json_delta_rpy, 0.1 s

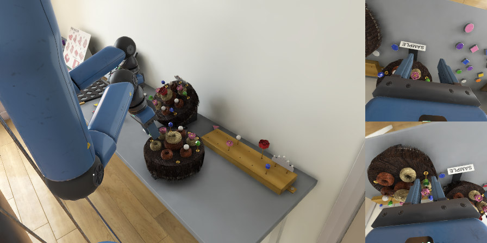R 381 34 127, 34 2 -94, -6 100 0, 28. L 428 236 147, 7 0 -100, -5 100 0, 63. Camera 59 -595 620, 49 68 -54, 80 -59 -2

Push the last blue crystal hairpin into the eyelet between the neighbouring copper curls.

{"right": {"position": {"x": 0.2, "y": -0.2, "z": 2.8}}, "left": {"position": {"x": 0.0, "y": 0.1, "z": 0.0}}}
